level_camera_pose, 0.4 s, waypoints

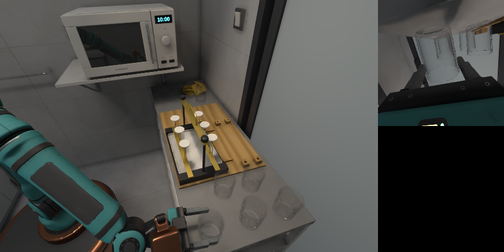R 44 560 221, 96 18 21, -21 0 98, 78. Base. Camera 1420, -2 63 78, 100 3 0
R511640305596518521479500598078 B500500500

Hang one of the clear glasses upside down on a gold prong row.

R504620310596515525479475595068
